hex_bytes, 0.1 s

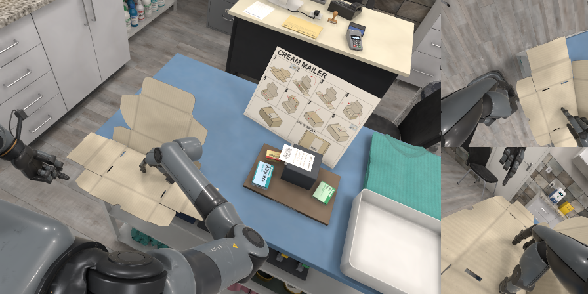R -110 888 578, 2 100 6, -91 -1 42, 51, tips 16 1 124, 28 93 125, 6 44 68, -13 41 60. L -363 797 503, 94 34 -7, 34 -94 -3, 0, tips 35 -77 94, 29 -110 121, 6 -40 64, -13 -38 59. Base. Camera 1767, 9 78 62, 99 -12 0

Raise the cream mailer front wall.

800800800800800800A058008008008008008008008017EA7FF80D7F777C8008DA7C48997DBFFF800800800800800800800800800800800800800800800
